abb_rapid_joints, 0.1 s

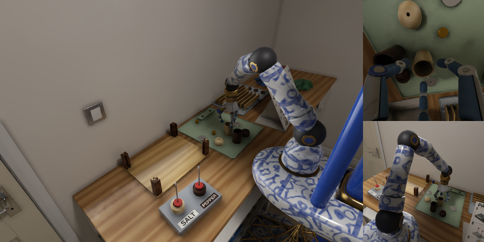R joints -16 35 -39 109 30 46 2, 483 -112 91, 0 -1 -100, 75 -66 0, 64, tips 0 -40 147, 34 20 146, -34 20 147. Torso joints 574. Base. Camera -47 794 812, 59 -58 -56, -72 -69 -6
MoveAbsJ [-16.2,35.1,-39.3,109.4,29.8,46.1,1.7], vmax, fine, tool0;
g_MoveTo 63.8;
Set_thumb [0.0,-40.0,146.6];
Set_index [34.4,20.0,146.3];
Set_middle [-34.5,20.1,146.5];
Set_torso [573.8];
Set_base [0.0,0.0,0.0];

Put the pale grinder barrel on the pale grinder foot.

MoveAbsJ [-15.8,37.1,-38.7,109.8,32.0,44.3,0.0], vmax, fine, tool0;
g_MoveTo 64.0;
Set_thumb [0.0,-39.6,146.6];
Set_index [34.5,20.0,146.2];
Set_middle [-34.2,19.9,146.4];
Set_base [0.1,0.0,0.0];
